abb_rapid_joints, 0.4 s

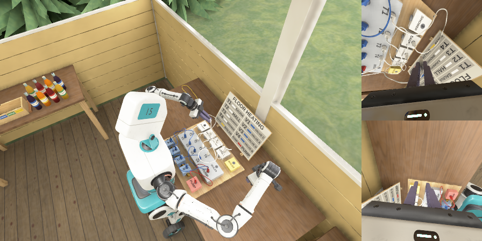R joints 101 62 -83 82 -74 101 114, 486 -356 242, 1 25 -97, -100 0 -1, 27. L joints 73 50 -62 118 69 -76 13, 523 128 205, 50 -34 -80, 73 66 18, 12. Torso joints 347. Base. Camera 28 -599 1383, 22 56 -80, 88 -46 -8
T_ROB_R: MoveAbsJ [100.5,61.9,-82.8,82.5,-73.7,101.0,114.4], vmax, fine, tool0;
T_ROB_R: g_MoveTo 26.8;
T_ROB_L: MoveAbsJ [73.2,49.9,-61.9,118.1,68.8,-75.9,12.9], vmax, fine, tool0;
T_ROB_L: g_MoveTo 11.7;
Set_torso [346.7];
Set_base [0.0,0.0,0.0];

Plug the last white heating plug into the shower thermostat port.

T_ROB_R: MoveAbsJ [100.5,61.8,-82.8,82.5,-73.8,101.0,114.4], vmax, fine, tool0;
T_ROB_L: MoveAbsJ [68.0,54.6,-63.8,124.1,53.7,-81.2,47.7], vmax, fine, tool0;
T_ROB_L: g_MoveTo 0.0;
Set_base [0.1,0.0,0.0];
